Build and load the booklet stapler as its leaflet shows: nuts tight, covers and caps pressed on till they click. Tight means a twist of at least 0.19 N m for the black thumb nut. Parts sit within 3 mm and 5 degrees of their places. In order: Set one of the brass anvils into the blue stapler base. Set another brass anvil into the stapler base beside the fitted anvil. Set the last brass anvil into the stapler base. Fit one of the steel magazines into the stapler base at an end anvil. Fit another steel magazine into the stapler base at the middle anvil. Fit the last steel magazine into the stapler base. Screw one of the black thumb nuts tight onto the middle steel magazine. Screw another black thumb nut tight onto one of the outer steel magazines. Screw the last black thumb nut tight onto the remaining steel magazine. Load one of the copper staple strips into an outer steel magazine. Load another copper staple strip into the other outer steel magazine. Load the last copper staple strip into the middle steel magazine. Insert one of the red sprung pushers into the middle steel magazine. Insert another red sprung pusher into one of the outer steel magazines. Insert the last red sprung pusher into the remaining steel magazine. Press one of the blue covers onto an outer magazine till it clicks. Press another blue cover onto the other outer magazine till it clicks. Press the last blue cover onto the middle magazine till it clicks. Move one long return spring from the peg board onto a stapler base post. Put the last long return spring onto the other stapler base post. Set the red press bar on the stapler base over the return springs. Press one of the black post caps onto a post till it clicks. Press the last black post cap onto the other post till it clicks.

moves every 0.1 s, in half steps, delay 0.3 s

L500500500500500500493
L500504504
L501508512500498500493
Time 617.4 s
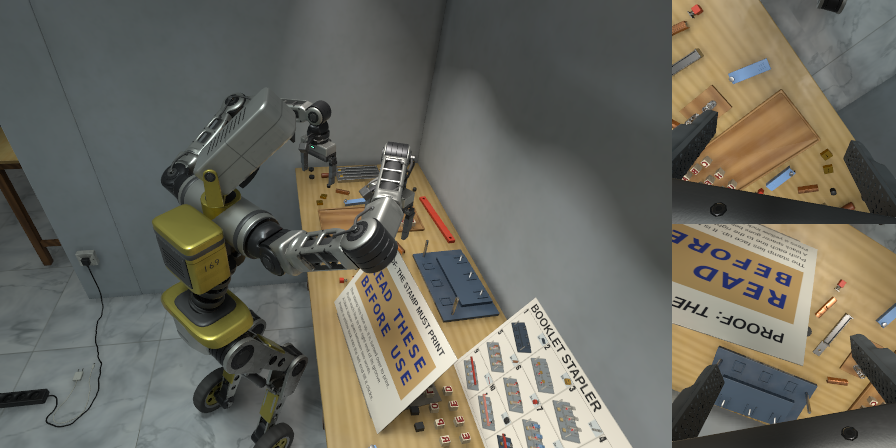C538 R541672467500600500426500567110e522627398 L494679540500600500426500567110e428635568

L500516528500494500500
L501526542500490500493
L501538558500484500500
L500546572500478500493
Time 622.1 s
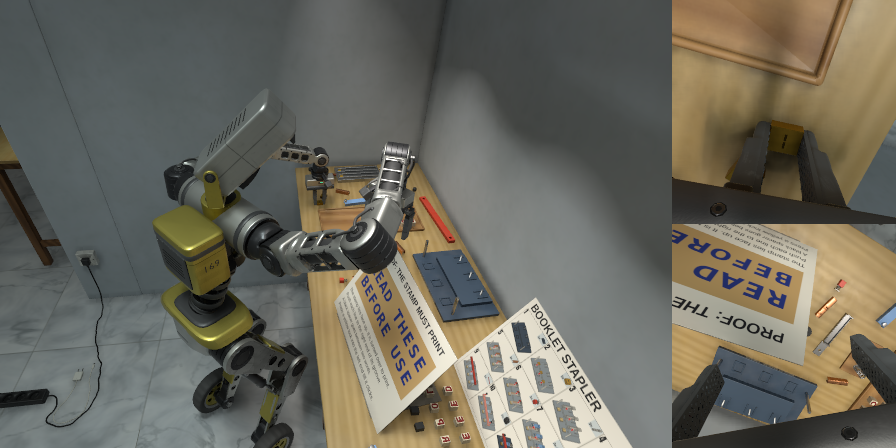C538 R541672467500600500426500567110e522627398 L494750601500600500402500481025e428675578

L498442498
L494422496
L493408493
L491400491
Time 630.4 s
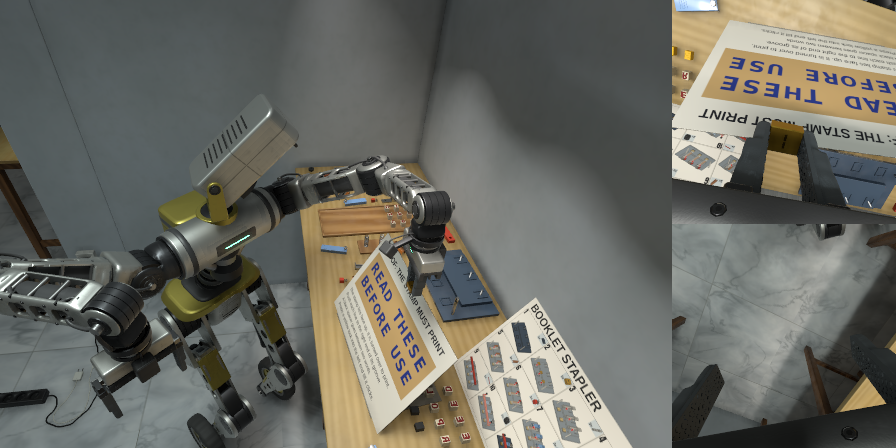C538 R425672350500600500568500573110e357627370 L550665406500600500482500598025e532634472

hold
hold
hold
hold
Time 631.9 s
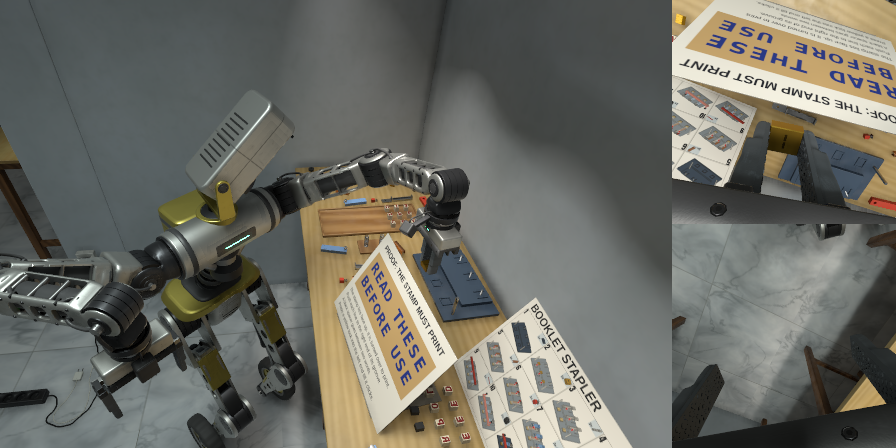C538 R425672349500600500568500573110e357627370 L561659420500600500469500595025e534632481

L561504577500466500500e507508535
L552508566500470500500
L545514558501472498500
L539520552501474498500
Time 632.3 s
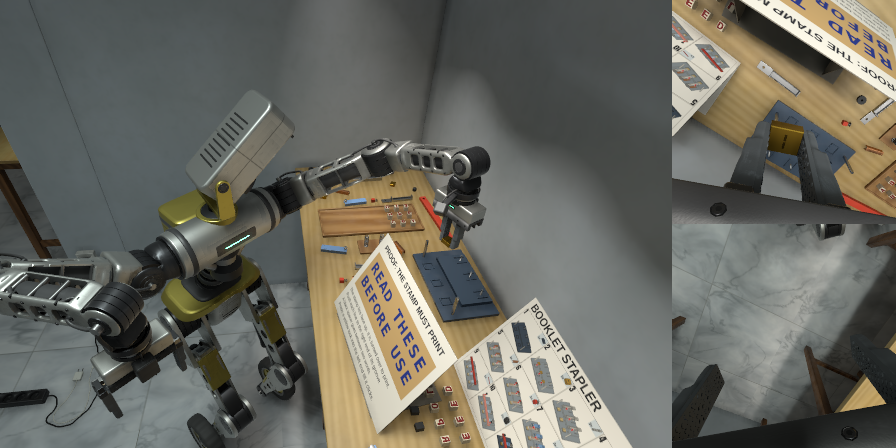C538 R425672350500600500568500573110e357627370 L577659440500600500444500583025e537632493

L537526545500476500500
L536534542500476500500
L531540539500476500500
L526544533500476500500
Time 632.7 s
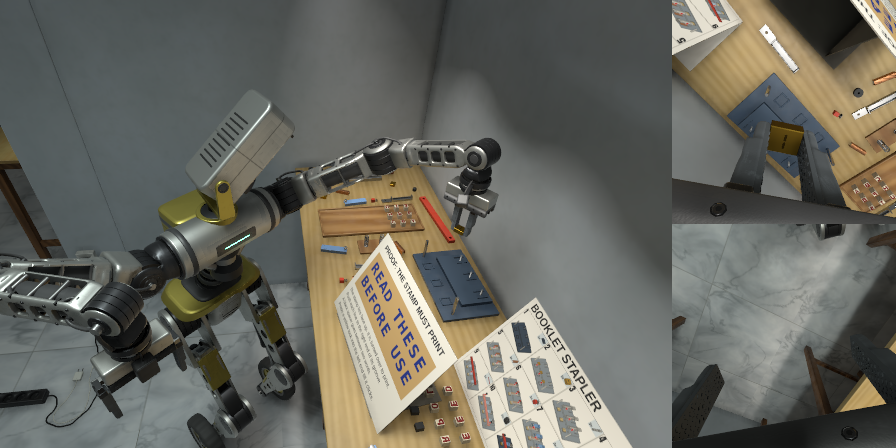C538 R425672350500600500568500573110e357627370 L587662453500600500427500569025e539635499

L520548527500478500500
L518552523500478500500e504518525
L515558518500476500500e502518526
L511566512500474500500
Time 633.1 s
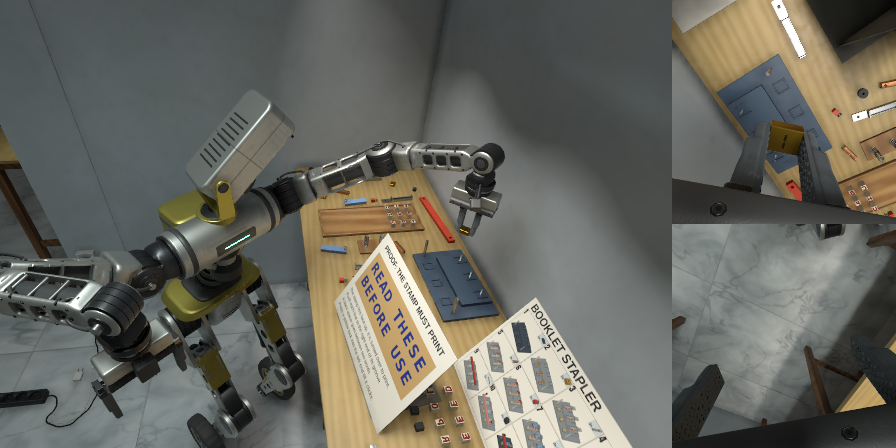C538 R425672350500600500568500573110e357627370 L594670462500600500416500554025e540640504

L509572509500474500500
L505576506498472499500
L502590504498468499500
L502604501500466500500
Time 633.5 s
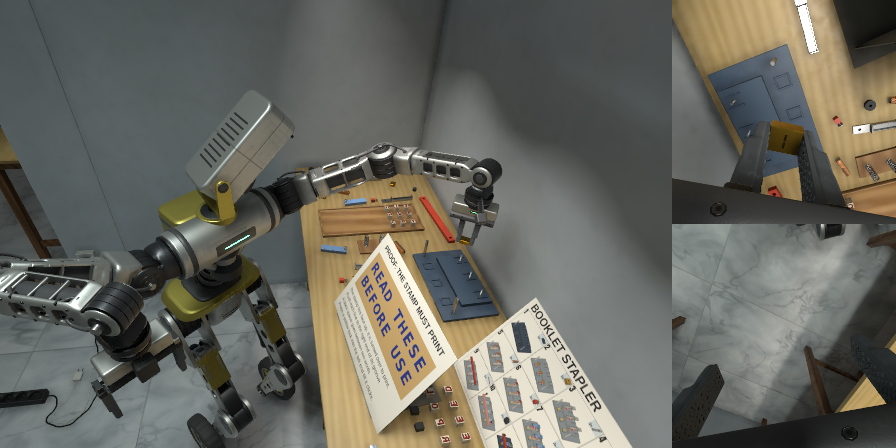C538 R425672350500600500568500573110e357627370 L597683466500600500407500538025e542645509

L501614498500464500500
L500618500500466500500
L500614500498470499500
L500606500498474499500e505530496
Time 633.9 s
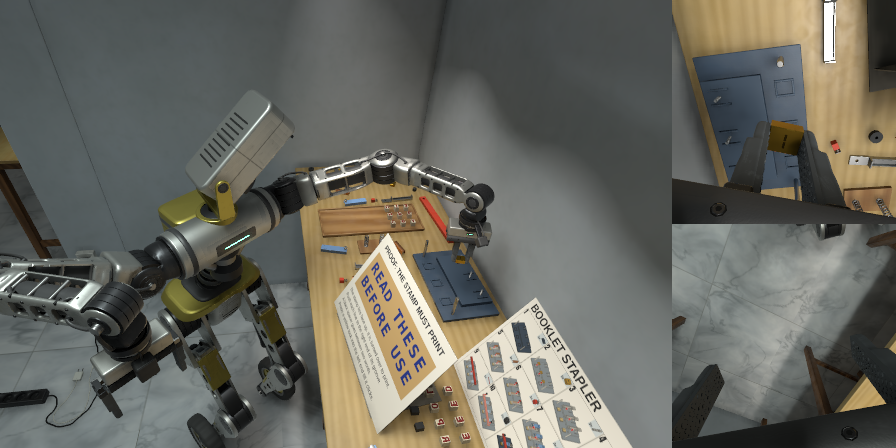C538 R425672350500600500568500573110e357627370 L598704467500600500401500514025e543653514

L500590500500480500500
L498570499500486500500
L498548499500492500500
L500528500
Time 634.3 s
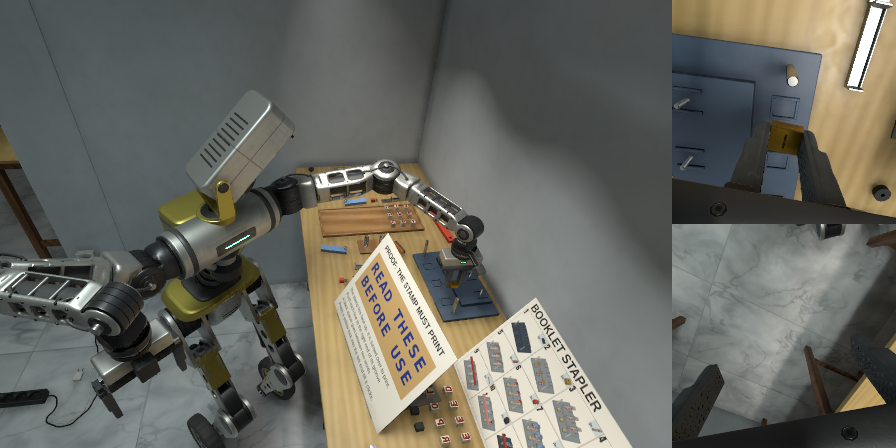C538 R425672350500600500568500573110e357627370 L598729467500600500400500491025e545662514

L501512498
hold
L500498500
hold
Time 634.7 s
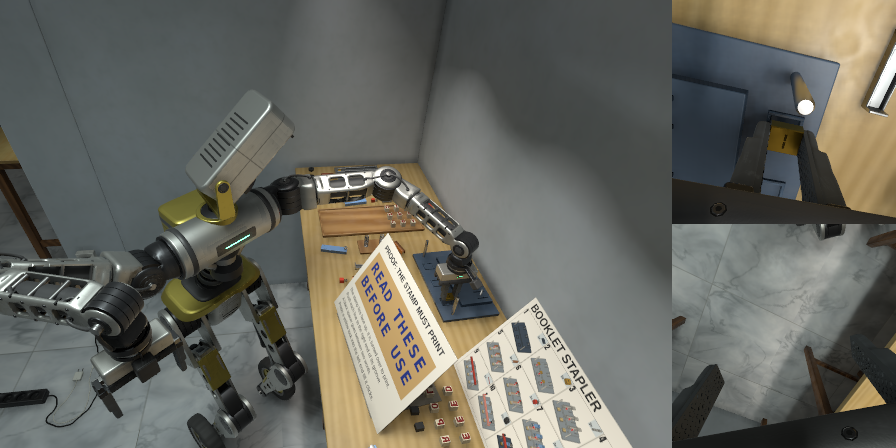C538 R425672350500600500568500573110e357627370 L598741467500600500401500484025e545666512

hold
L500500500500498500500
L499504504
L499514509
L498518510
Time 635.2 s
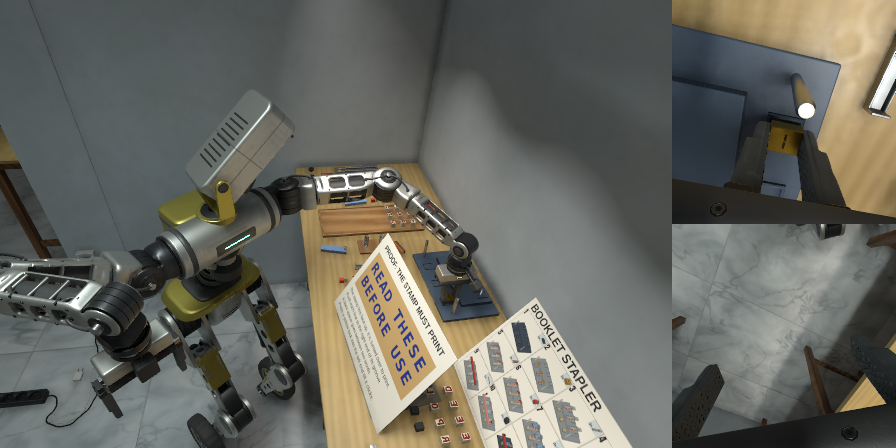C538 R425672350500600500568500573110e357627370 L598741467500600500401500484025e545666512

L499516504498500499500
L500514500
L500512500
L500508500
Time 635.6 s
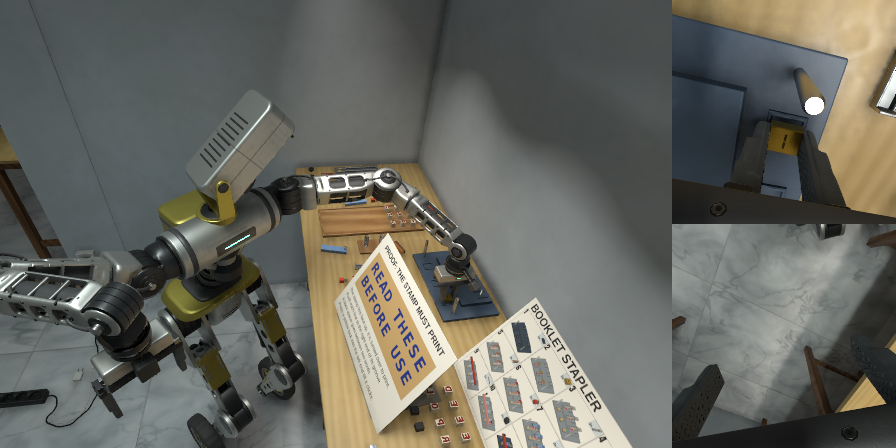C538 R425672350500600500568500573110e357627370 L598744469500600500401500483025e545667513

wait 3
L499506502
hold
hold
L500506500
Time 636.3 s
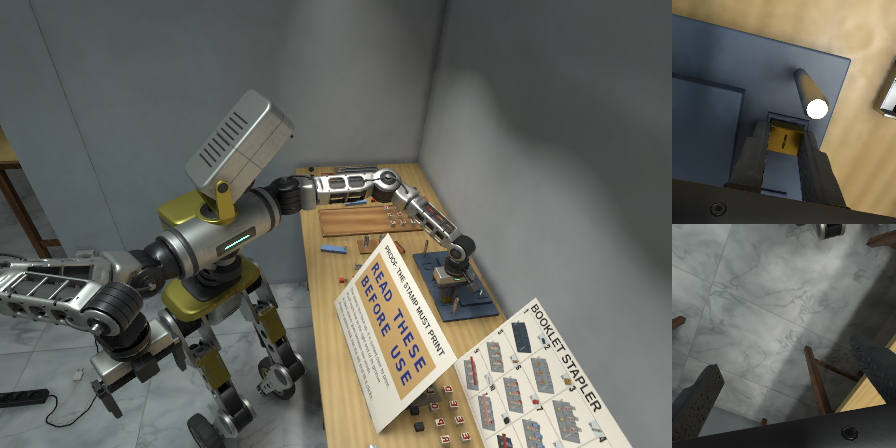C538 R425672350500600500568500573110e357627370 L598745468500600499402500483025e545668513

L500506497
hold
hold
hold
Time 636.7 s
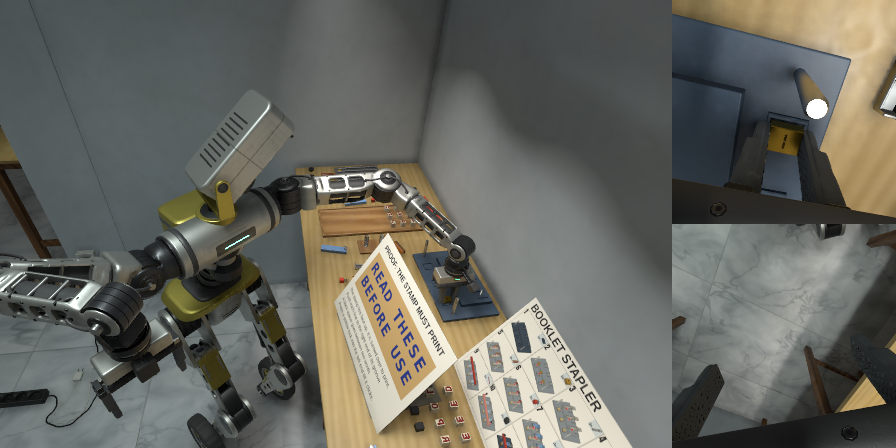C538 R425672350500600500568500573110e357627370 L598745468500600499402500483025e545668513

L498506499
hold
hold
L500506500
L503506500
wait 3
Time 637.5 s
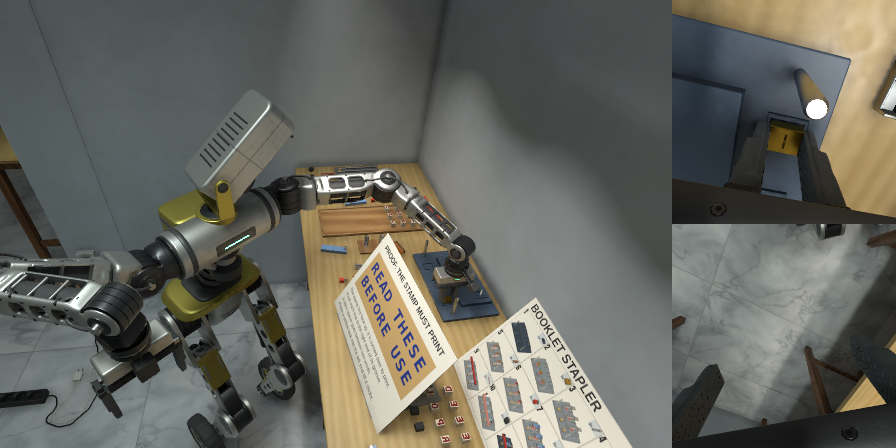C538 R425672350500600500568500573110e357627370 L598745468500600499401500483025e545668513

L502506501
L500506503
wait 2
L498506503
L496506502
hold
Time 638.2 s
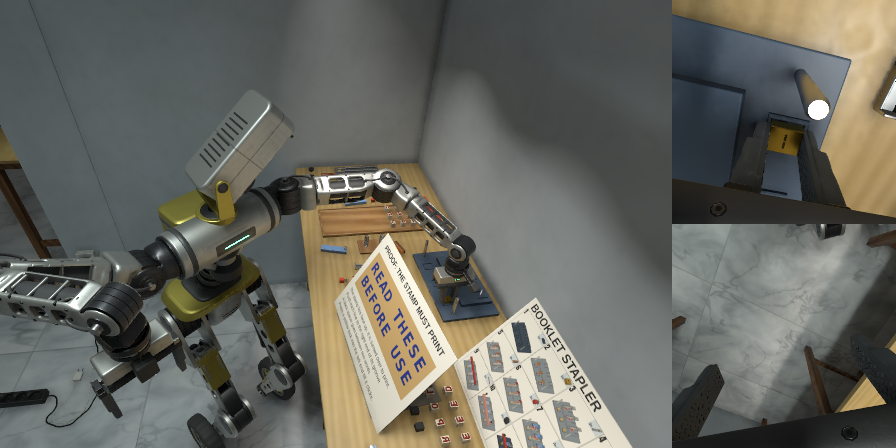C538 R425672349500600500568500573110e357627370 L598745468500600499401500483025e545668513

hold
L498506499
L498506496
hold
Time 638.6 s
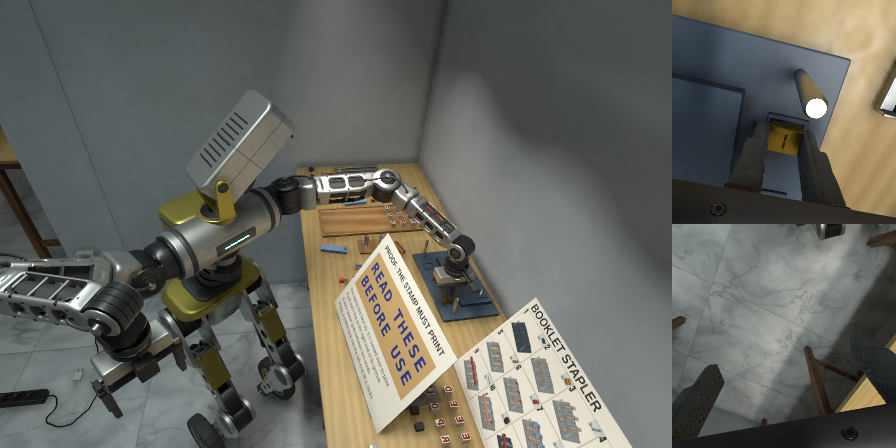C538 R425672350500600500568500573110e357627370 L598745468501600499401501483025e545668513

hold
hold
L502506497
L504506498
L506506499
